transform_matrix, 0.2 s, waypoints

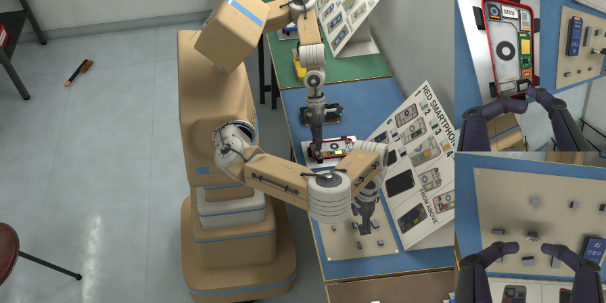R 374 -362 37, -1 0 -100, -3 100 0, 32, tips 0 -24 130, 0 24 131. L 316 -77 58, 0 -47 -88, 0 -88 47, 0, tips 0 0 146, 0 -11 109. Base. Camera 24 -1007 1201, -1 64 -77, 99 -9 -9
right matrix: -0.999 -0.033 -0.007 0.374 -0.033 0.999 0.004 -0.362 0.007 0.004 -1.000 0.037; gripper: 0.032; thumb: 0.000 -0.024 0.130; index: 0.000 0.024 0.131
left matrix: 1.000 0.002 0.000 0.316 0.002 -0.884 -0.468 -0.077 -0.001 0.468 -0.884 0.058; gripper: 0.000; thumb: 0.000 0.000 0.146; index: 0.000 -0.011 0.109
base: 0.000 0.000 0.000

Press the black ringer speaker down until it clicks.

right matrix: -0.999 -0.037 -0.006 0.374 -0.037 0.999 0.001 -0.361 0.005 0.001 -1.000 0.036; thumb: 0.000 -0.025 0.130
left matrix: 1.000 -0.004 0.000 0.316 -0.004 -0.887 -0.461 -0.077 0.002 0.461 -0.887 0.056; index: 0.000 -0.012 0.109
base: 0.001 0.000 0.000
